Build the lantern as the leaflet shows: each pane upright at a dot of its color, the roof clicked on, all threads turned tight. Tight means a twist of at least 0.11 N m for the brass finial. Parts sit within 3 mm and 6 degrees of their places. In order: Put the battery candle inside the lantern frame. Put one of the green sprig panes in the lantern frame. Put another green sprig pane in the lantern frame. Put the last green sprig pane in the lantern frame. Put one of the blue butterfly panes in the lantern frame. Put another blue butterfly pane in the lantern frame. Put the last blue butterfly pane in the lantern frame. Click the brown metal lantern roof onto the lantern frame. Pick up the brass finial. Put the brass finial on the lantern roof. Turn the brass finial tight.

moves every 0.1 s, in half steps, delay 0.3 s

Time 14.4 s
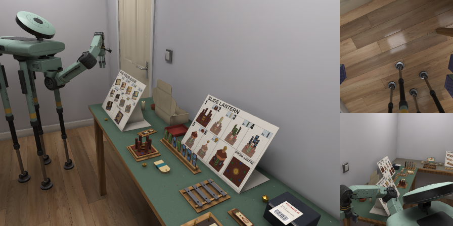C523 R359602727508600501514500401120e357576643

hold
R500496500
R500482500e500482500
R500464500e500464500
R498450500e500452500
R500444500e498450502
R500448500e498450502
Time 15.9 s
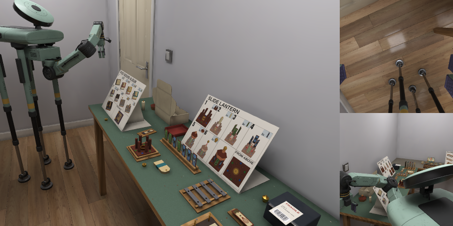C523 R359582727508600501514500401120e357556643

hold
R513498485500504498500
R529498467502510496500
R546496443503518494500
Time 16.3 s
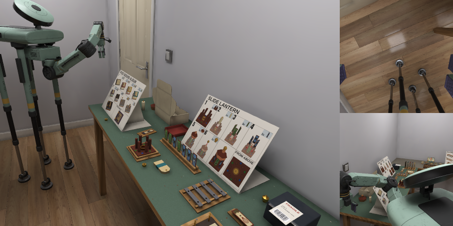C523 R359582727508600501514500401120e357556643

R561494427503524492500
R570492416503528492500
R572494414503528492500e479518432
R568494413505526489500e479520436
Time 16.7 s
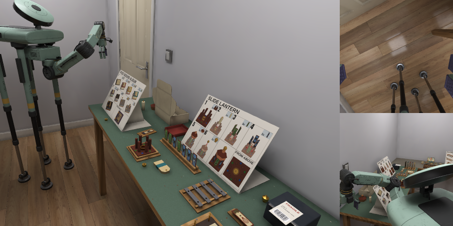C523 R365581719512599502505501400120e356557637

R563492411503526490500
R561492403503528490500
R554494400503528490500
R546494401503528490500
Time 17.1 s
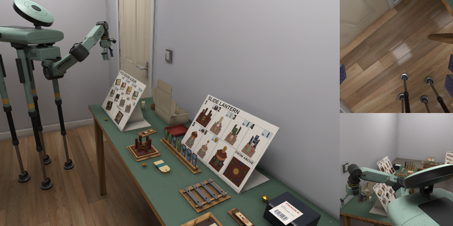C523 R380580701519598502486505401120e351560623

R542492399501528490500
R534492400499526490500e465514451
R527494407499522492500
R520496422499518492500
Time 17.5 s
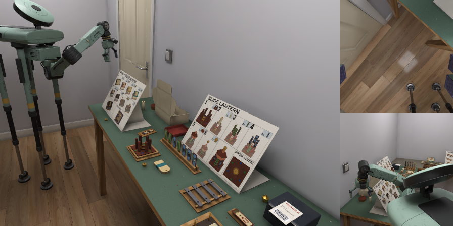C523 R391579680525597501467509406120e344563609

R514498438499514494500e459492470
R510496437499516494500e447480471
R508494419499520492500
R506494403499522490500
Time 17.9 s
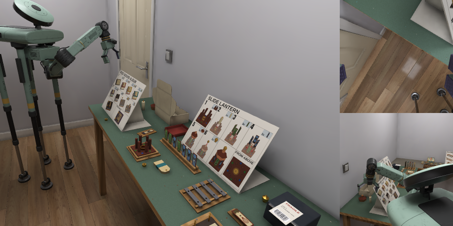C523 R396578662531595497454512412120e337566600

R503494393497524490500
R497494390497526492500
R489494393497526492500
R483494389497526490500
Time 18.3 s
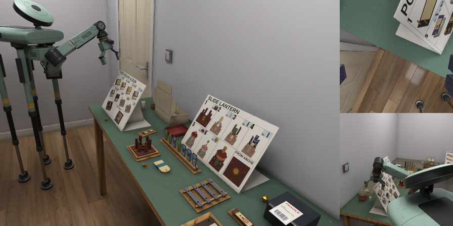C523 R398577645535593492443514419120e326564593

R477494388495526490500
R471494390495524492500e419496476
R467494395495524492500e418492482
R459492396495524492500
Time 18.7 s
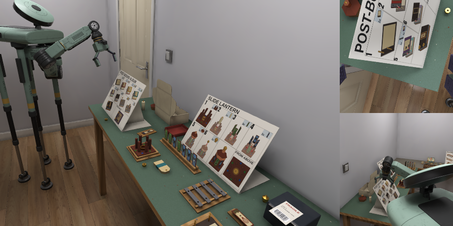C523 R395575622539591483430517431120e313567585

R455494398495524492500
R449494399493526493500
R446494403493526493500
R438494406493526493500
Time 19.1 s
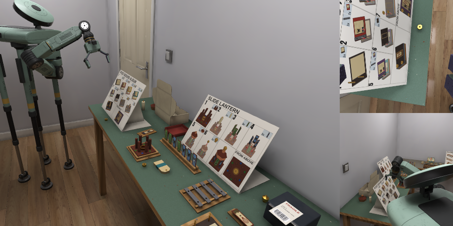C523 R388574600540588474420520443120e297567580

R434494406493524495500
R429494413493524495500e416496509
R425494419493524495500e415490515
R422494424491524495500
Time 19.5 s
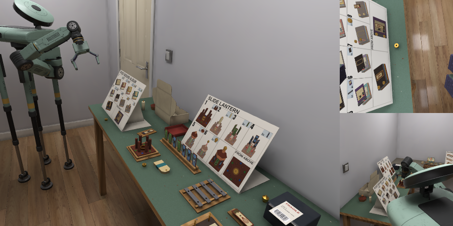C523 R376573579539584463412522458120e282570578

R420494422491524495500
R420496426492524497500
R416494426491524495500
R421494432491522495500
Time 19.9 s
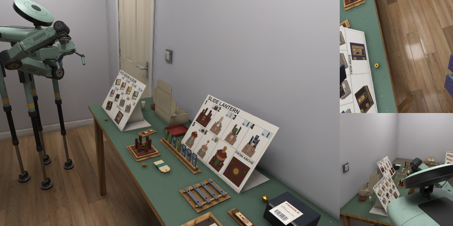C523 R360572562535581453407524472120e265570580

R427494435491520495500
R445496451494516497500
R463498468496510496500
R482498486498506498500
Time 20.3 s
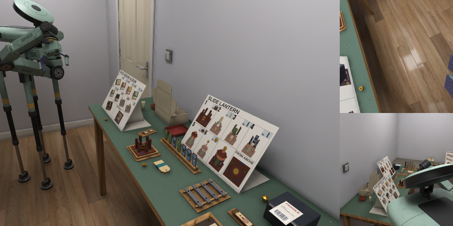C523 R344570547530576443405527486120e251574582

R493500495
hold
hold
hold
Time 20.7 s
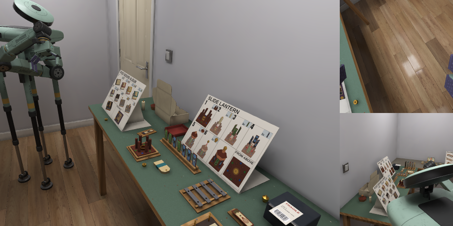C523 R337570541528574439405529492120e246576584

B501502500
B502505501
B504509501
B505513501
B507516501
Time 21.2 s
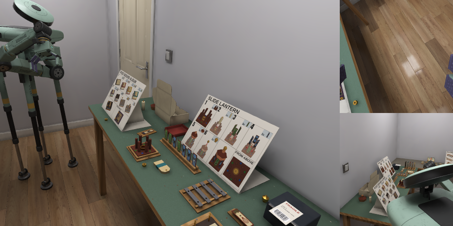C523 R337570541527574439405529492120e246575584

B508520502
B510523503
B511526503
B512529503
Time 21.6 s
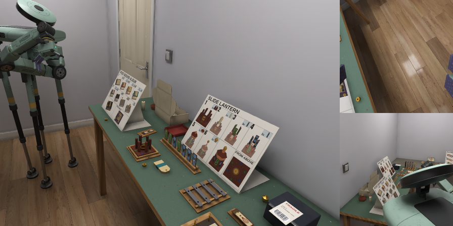C523 R340570546528574439405529492120e249575589

B513532503
B515535504
B516537504
B517540504
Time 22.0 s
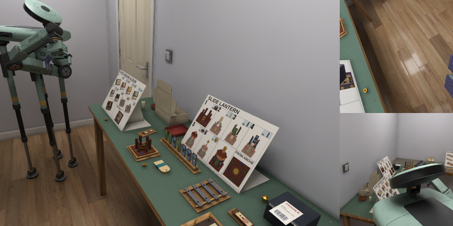C523 R348570556528574439405529491120e257575598

B517542504
B518543505
B518544505
B519545505
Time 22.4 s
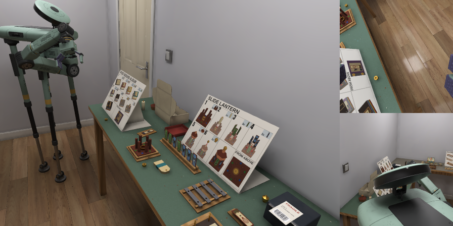C523 R360570570529574439405528490120e267575612

B519547505
B520547505
B520547505
B520547505
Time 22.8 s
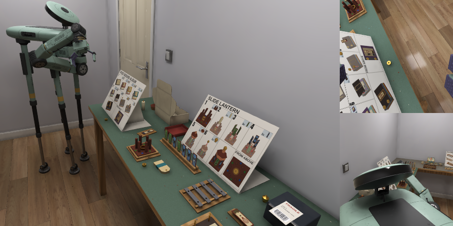C523 R373570588530574440405529489120e280575628

B519547505
B519546505
B519545505
B518544505
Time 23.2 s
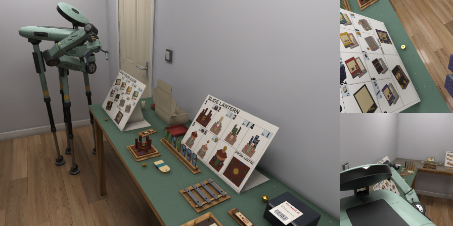C523 R387570608530574440405528487120e293575646

B517542504
B517541504
B516538504
B515536504
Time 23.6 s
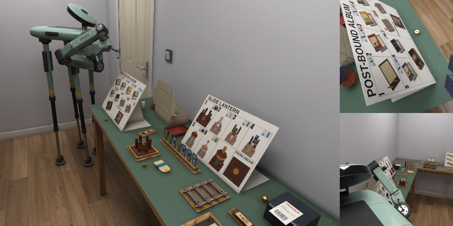C523 R400570626531574441405528486120e306575663

B514532503
B513530503
B511527503
B510525503
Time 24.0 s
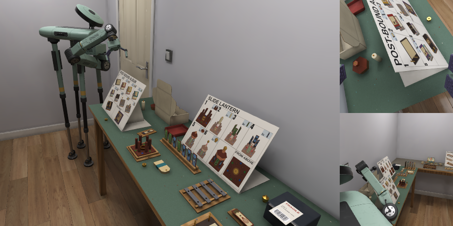C523 R411570643532574441405528485120e316575679

B509520502
B508518502
B506514502
B504511501
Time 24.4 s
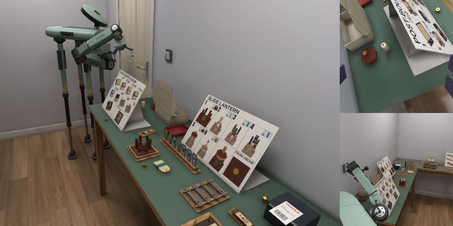C523 R418570654532574441406528484120e324575689

B503506500
hold
hold
hold
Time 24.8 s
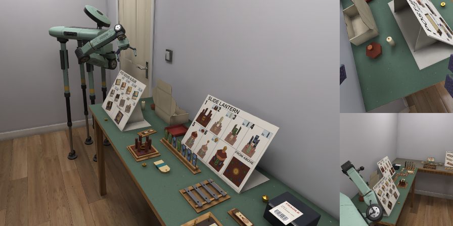C523 R422570661533574441406528483120e328575695

hold
hold
R513514493502500504460
R530530483507500505460
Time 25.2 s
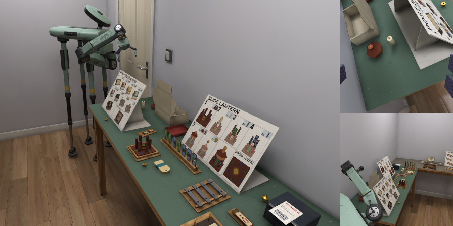C523 R423570661533574441406529483120e328575696

R551548471511500509460
R560562462513500513460
R566572455514498515460
R567578451516498514460
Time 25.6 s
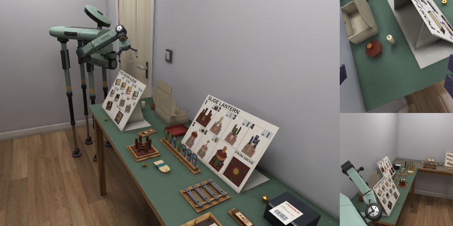C523 R426573659531576443405527484117e331576695

R563578445516498514460
R558578442516500514466
R550578439514500515500
R548582435516498514500
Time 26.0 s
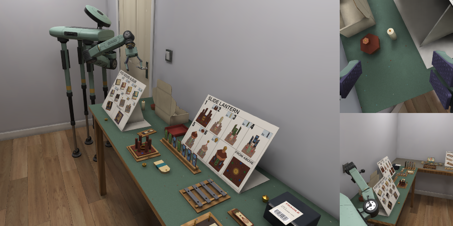C523 R439587650524584452403519486084e345577691

R545582433516498514500
R543580433516498514500
R540578436513498513500
R534574442511500511500
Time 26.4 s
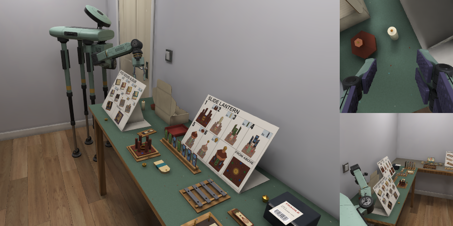C523 R450603638514592462401510487050e362581688

R522560462507500507500
R510544483
R501524494
hold
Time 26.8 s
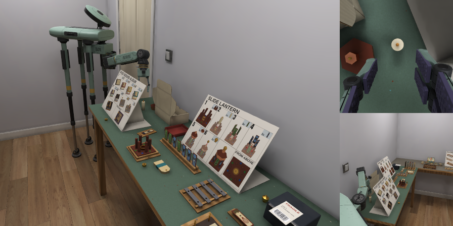C523 R458620625505596474401501486050e385586691

R500500500
R500500500500500500500
hold
hold
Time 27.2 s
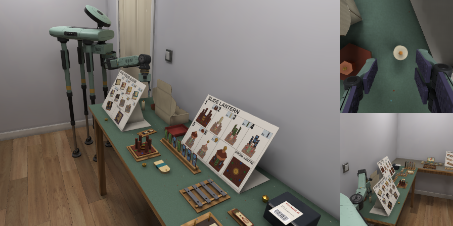C523 R460626622504597474401500486050e388588692

R496504484500500500488
R493512471
R495524474
R499532486
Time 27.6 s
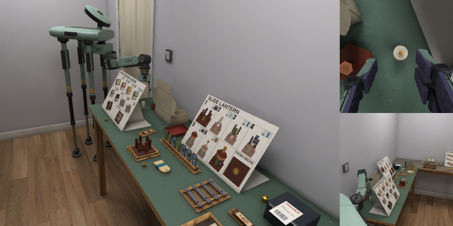C523 R460626622504597474401500486050e388588692

R499534494
R500530498
R500518500
hold
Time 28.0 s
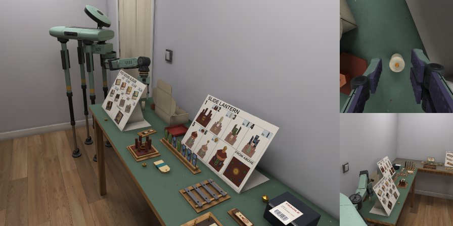C523 R459630618504597475401500486038e391590693

hold
hold
R500502498
R498504498
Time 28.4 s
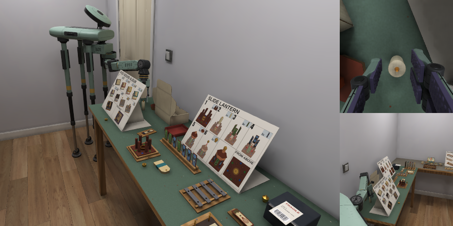C523 R459634618504597474401500486038e390592692

hold
hold
hold
R502500500500500500472
hold
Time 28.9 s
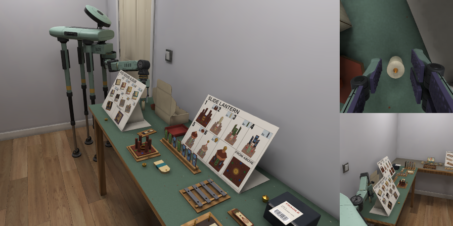C523 R458634617504597474401500486038e389592692

hold
hold
hold
hold
hold
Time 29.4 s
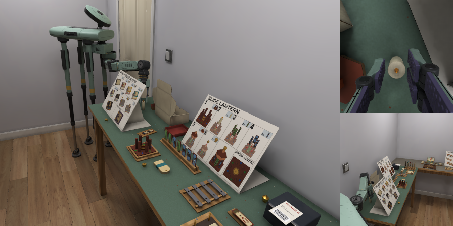C523 R459635617504597474401500486026e390592692

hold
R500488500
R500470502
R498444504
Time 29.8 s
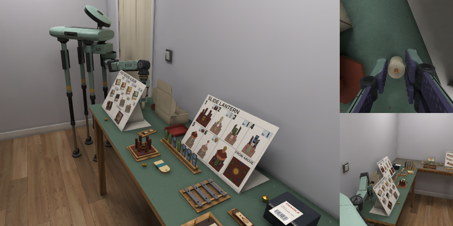C523 R459635617504597474401500486023e390592692

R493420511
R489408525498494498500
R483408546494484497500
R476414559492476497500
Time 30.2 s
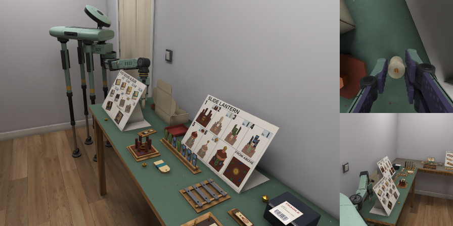C523 R458629618504597474401500486023e391589693

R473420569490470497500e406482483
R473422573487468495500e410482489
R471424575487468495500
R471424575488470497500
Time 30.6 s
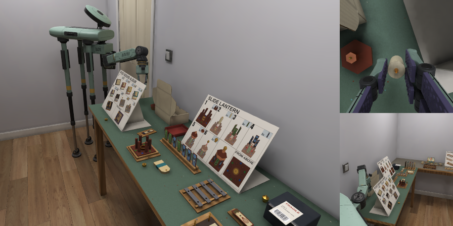C523 R455610626508595470403501477023e379581691

R473426575486470497500
R473426575484470500500
R473424575484470500500
R473422575482470500500
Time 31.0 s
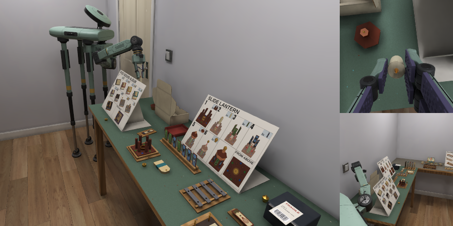C523 R449594641518591464410500456022e361577690

R473424575482470500500
R473424573482472500500
R473422575480472500500
R473424573480472502500e479486510
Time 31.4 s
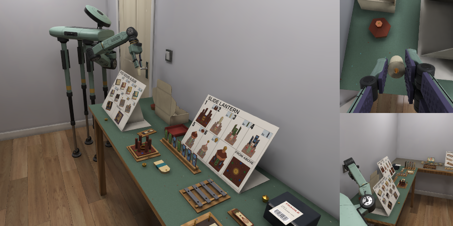C523 R444578656528586457422494438022e349571692

R475430567480476502500e498500500
R480442556484480502500e502500500
R486458542488486501500e504500500
R492476523494492501500e508502497
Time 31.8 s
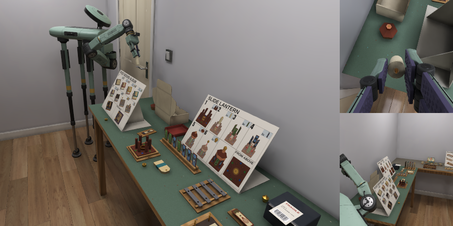C523 R438562672537579451435484425022e342566696

R497490508498496500500e508504497
hold
hold
hold
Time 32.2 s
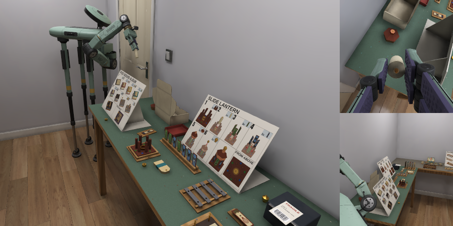C523 R435553681542574448444476421022e343566695

Re510506495
Re525522485
Re536532480
Re531526485
